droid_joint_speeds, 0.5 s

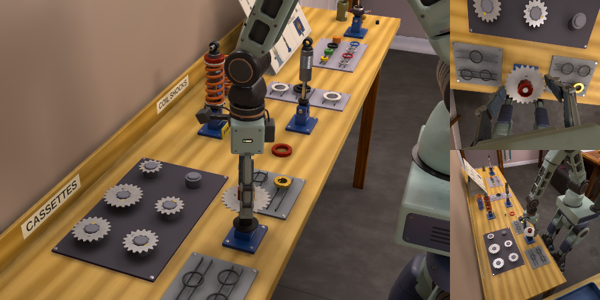R joints -12 29 -7 129 8 22 -24, 397 37 106, 0 -1 -100, 38 -93 1, 97. Torso joints 429. Base. Camera 68 949 806, 32 -79 -53, -93 -38 0

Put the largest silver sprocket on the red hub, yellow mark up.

[0.00, 0.00, 0.00, 0.00, 0.00, 0.00, 0.00, 0.19, 0.000, 0.000, 0.000, 0.000]
